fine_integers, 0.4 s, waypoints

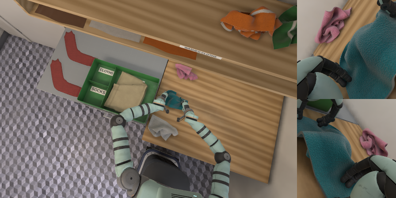R 622 55 797, 5 2 -100, 91 41 6, 28, tips 12 19 104, 17 60 106, 4 60 106. L 634 214 795, 1 7 -100, -99 13 0, 36, tips 13 -15 104, 18 -64 105, 3 -64 105. Base. Camera 336 216 2073, 19 8 -98, 36 -93 0
62220,5492,79728,16840,26146,735,2821,1240,1905,10445,1747,5967,10557,364,6006,10563,63373,21398,79466,-20361,23159,716,3639,1270,-1495,10424,1769,-6356,10540,345,-6433,10511,0,0,0

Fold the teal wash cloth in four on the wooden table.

62227,5523,79263,16842,26159,714,2359,1327,2207,10440,1744,5567,10555,360,5706,10544,63373,21411,79190,-20370,23163,723,3258,1383,-1842,10416,1763,-6073,10566,345,-6254,10518,2,-6,-2
